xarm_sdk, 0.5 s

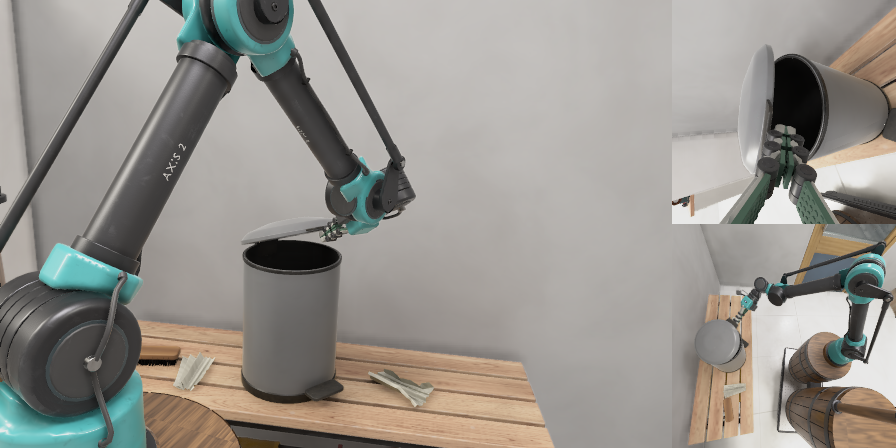R 259 673 431, -66 47 -58, 47 -34 -81, 0. Camera 662 -453 782, -31 91 -26, 94 34 5
arm.set_servo_cartesian([258.9, 673.3, 431.2, -125.6, 0.1, 54.6])
arm.set_gripper_position(0)

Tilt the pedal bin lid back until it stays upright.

arm.set_servo_cartesian([208.5, 703.0, 532.8, -125.1, 0.0, 54.5])
